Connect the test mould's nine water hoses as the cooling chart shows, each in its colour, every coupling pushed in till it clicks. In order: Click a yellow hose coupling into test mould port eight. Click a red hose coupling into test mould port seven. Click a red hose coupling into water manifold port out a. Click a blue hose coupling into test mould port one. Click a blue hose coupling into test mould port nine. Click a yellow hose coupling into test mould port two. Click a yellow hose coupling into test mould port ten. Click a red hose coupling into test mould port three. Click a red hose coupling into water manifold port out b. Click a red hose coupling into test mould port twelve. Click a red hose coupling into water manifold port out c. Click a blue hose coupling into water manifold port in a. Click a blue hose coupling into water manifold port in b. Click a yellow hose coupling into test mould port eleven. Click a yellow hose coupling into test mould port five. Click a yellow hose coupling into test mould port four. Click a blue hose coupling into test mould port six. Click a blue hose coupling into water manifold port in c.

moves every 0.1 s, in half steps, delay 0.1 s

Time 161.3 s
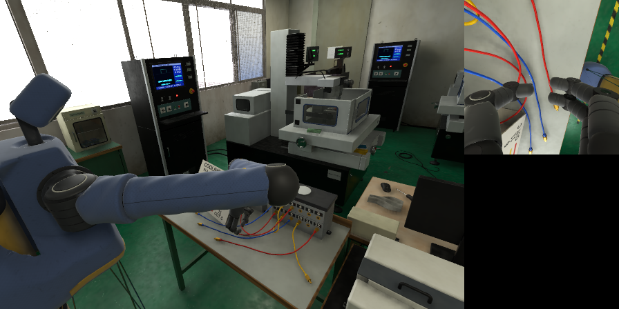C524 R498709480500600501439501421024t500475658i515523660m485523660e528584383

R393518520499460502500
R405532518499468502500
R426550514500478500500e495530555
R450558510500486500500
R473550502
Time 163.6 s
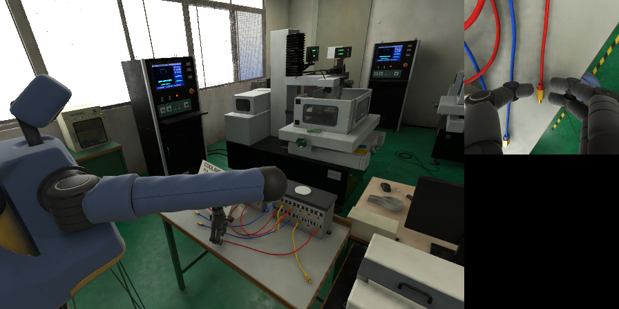C524 R473731486500600500466500406024t500475658i515523660m485523660e526598405

hold
R496500500
hold
hold
Rt500504500i500496500m500496500
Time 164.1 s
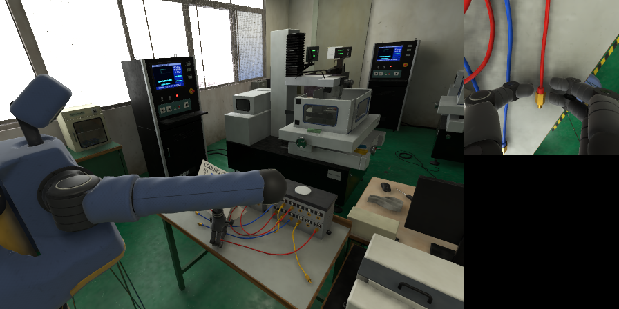C524 R473734486500600500466500406024t500475658i515523660m485523660e526600406

Rt500505500i500495500m500495500
Rm500495500
Rt500503500i500495500m500495500
Rt500503500i500495500m500495500
Rt500503500m500495500
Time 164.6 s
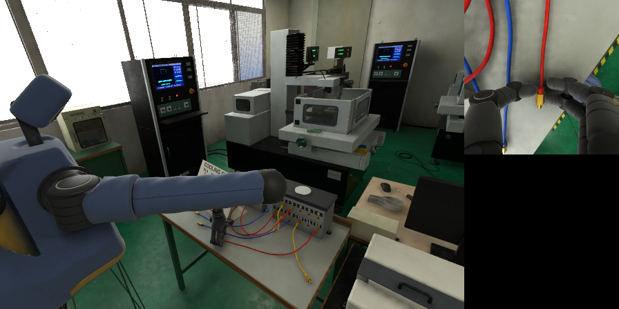C524 R473734486500600500466500406013t500481658i515517660m485516660e526600406

Rt500503500i500495500m500495500
Rt500499500i500495500m500500499
Ri500495500m500500499
Ri500495500
Rt500503499i500499499m500497499
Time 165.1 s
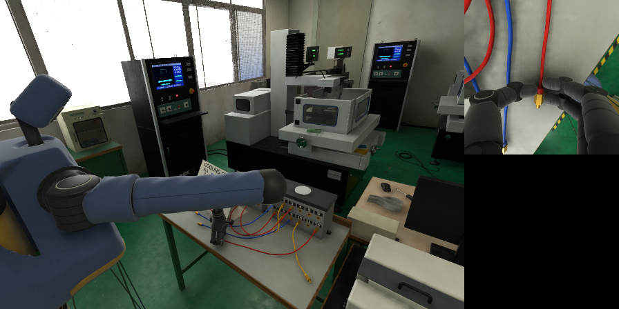C524 R473734486500600500466500406008t500481659i515510660m485514660e526600406

Rt500504499
R498496499t500505499i500500499m500497499
R498486499m500497499
R497474501i500498499e501482498
R497454501500502500500
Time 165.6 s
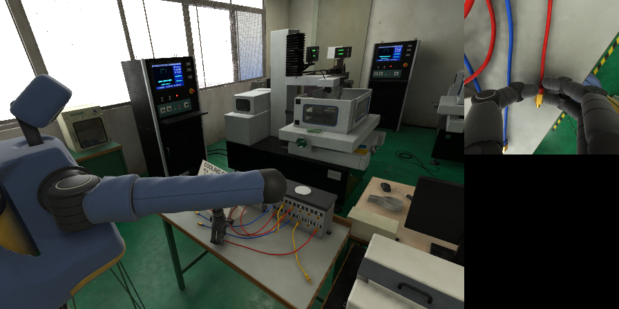C524 R473733486500600501466500406005t500484658i515510660m485513660e526599405

R497436501500508500500t500503498i500497499m500496499
R498414499497524501500t500504498m500495498
R501400498496540502500i500497499e505450480
R513394498496552502500t500505497i500496498m500494497
R526400495495560504500t500506497e505442461
